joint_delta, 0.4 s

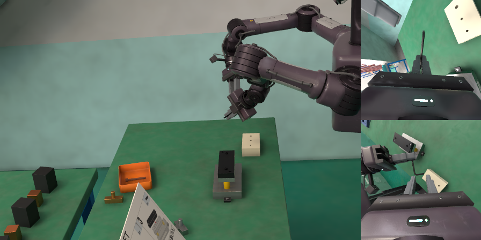R joints 107 45 -108 77 -72 49 -98, 539 -180 229, -17 60 -78, 68 -50 -53, 27. L joints 114 12 -120 110 -39 -32 -115, 537 -82 186, 67 -36 -65, -58 29 -76, 4. Torso joints 768. Base. Camera -62 1782 1053, 36 -84 -41, -93 -35 -9

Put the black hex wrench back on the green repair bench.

R528464434463515594451500 L491475486495554438463496 B500500500
